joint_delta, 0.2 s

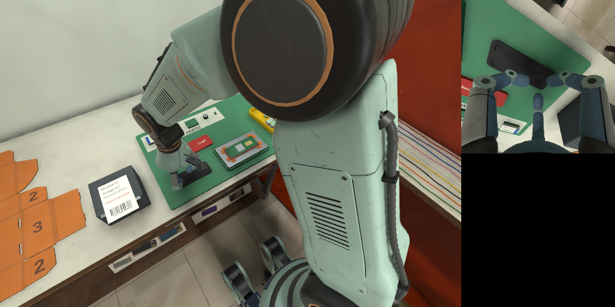R joints -17 13 113 -5 43 -69, 395 125 834, 0 0 -100, -1 100 0, 32, tips 0 -24 133, 20 12 133, -20 12 133. Torso joints 144. Base. Camera 46 171 1384, 50 -32 -81, -53 -84 0

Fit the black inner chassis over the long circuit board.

R501511504499486501501t500500500i500500500m499501500 B500500500
